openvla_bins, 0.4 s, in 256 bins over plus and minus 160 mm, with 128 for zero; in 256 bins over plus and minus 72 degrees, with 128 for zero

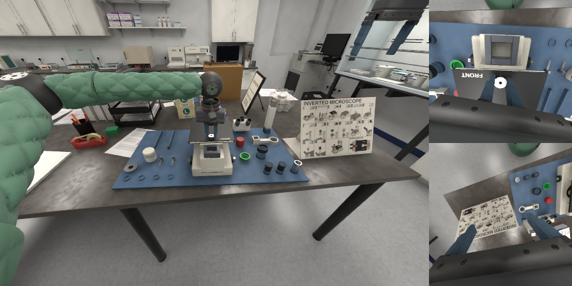R 509 -295 456, 0 80 60, -100 2 -2, 110. L -14 -33 620, 0 80 60, -99 -8 12, 23. Base. Head -1 36. Camera 1416, 0 -80 -60

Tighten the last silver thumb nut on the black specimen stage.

128 128 128 128 128 128 255 128 128 128 128 192 176 0 128 128 128 128 128
